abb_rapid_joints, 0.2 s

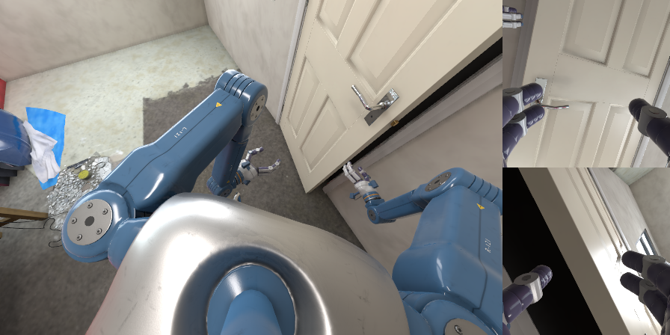R joints 79 30 78 -53 78 -60, 588 -348 743, 89 36 -27, -24 89 40, 66, tips 0 -42 146, 12 42 147, -12 41 147. L joints 95 -16 127 161 -111 93, 451 52 873, 81 -55 -19, 51 83 -21, 82, tips 0 50 145, 12 -49 146, -12 -48 147. Torso joints 747. Camera 135 18 1485, 37 13 -92, 31 -95 -1
T_ROB_R: MoveAbsJ [79.4,29.8,78.2,-52.5,77.9,-60.5], vmax, fine, tool0;
T_ROB_R: g_MoveTo 66.1;
T_ROB_R: Set_thumb [0.0,-42.0,145.6];
T_ROB_R: Set_index [11.5,41.5,146.6];
T_ROB_R: Set_middle [-11.5,40.9,146.7];
T_ROB_L: MoveAbsJ [94.9,-16.4,127.2,161.0,-111.3,92.9], vmax, fine, tool0;
T_ROB_L: g_MoveTo 81.6;
T_ROB_L: Set_thumb [0.0,50.0,145.3];
T_ROB_L: Set_index [11.5,-48.9,146.4];
T_ROB_L: Set_middle [-11.5,-48.5,146.5];
Set_torso [747.5];

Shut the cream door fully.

T_ROB_R: MoveAbsJ [89.7,27.9,92.3,-46.2,76.2,-54.0], vmax, fine, tool0;
T_ROB_R: g_MoveTo 66.0;
T_ROB_R: Set_thumb [0.0,-41.9,145.6];
T_ROB_R: Set_index [11.5,41.5,146.9];
T_ROB_R: Set_middle [-11.5,41.3,146.7];
T_ROB_L: MoveAbsJ [94.9,-16.4,127.3,161.0,-111.3,92.9], vmax, fine, tool0;
T_ROB_L: g_MoveTo 81.4;
T_ROB_L: Set_thumb [0.0,50.1,145.2];
T_ROB_L: Set_index [11.5,-47.8,146.5];
T_ROB_L: Set_middle [-11.5,-48.1,146.6];
